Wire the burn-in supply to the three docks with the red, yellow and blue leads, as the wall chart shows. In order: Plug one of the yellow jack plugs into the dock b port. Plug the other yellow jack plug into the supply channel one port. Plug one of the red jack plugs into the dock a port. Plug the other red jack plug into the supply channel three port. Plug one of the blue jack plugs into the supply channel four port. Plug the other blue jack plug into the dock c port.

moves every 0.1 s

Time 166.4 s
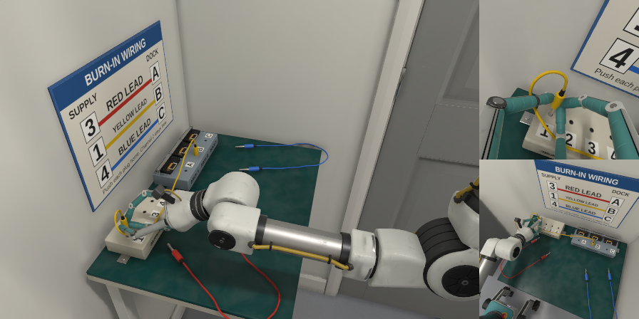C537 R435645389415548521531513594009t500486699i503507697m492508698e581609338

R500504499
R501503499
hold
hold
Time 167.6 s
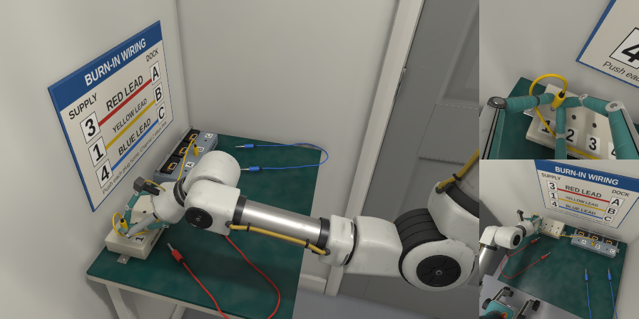C537 R435647389428567518534511594010t500486699i504508697m493508698e571606341

Rt500508498m502495499
R501500499t500509497i498493498m503495498
Rt500510497i496493498m504495498
Rt500511497i495492498m505494498
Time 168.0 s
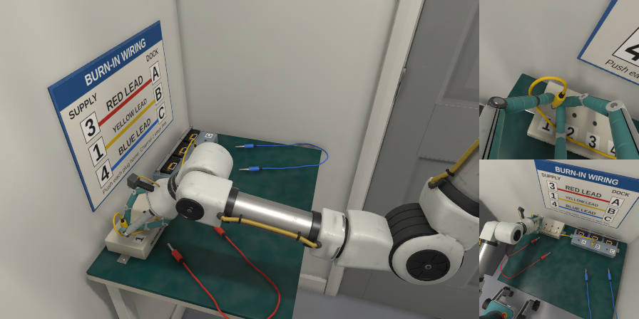C537 R435647389432571517534510593009t500486699i505508697m493507698e568605343

hold
Rm504494498
R500501499t500518493i486487493m513489493
R500505499t500528489i474481486m525482486
R501509499t500532486i470478482m530479482
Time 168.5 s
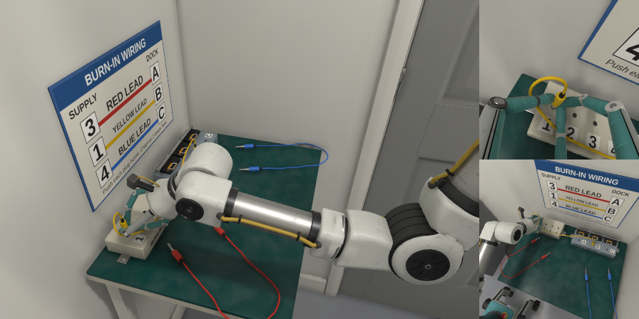C537 R435647389432571517534510593008t500487699i504508697m494507698e568605343

R501513499
R501517499
R501517499
R502519499
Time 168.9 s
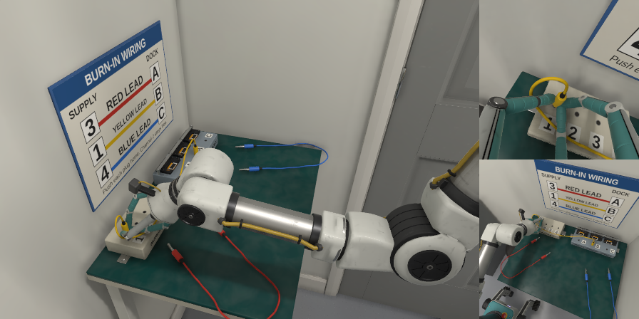C537 R435650389431570517534510593007t500488698i503508697m495507697e569605342

R501520499
R501516500
hold
hold
